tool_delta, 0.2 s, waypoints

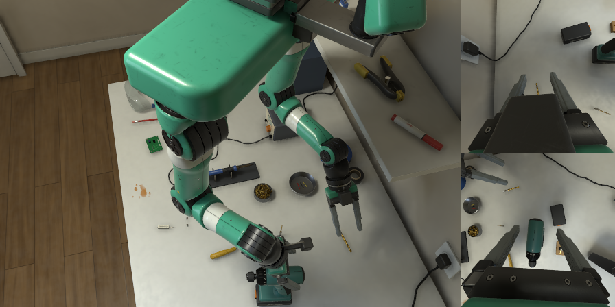R 154 1092 420, 42 90 12, 5 11 -99, 80. L 336 1184 573, 25 79 -56, -96 15 -23, 50. Base. Camera 1346, 0 82 58, 100 0 0

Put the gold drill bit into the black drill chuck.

R500500500500500500500 L465478538500486490474 B500500500
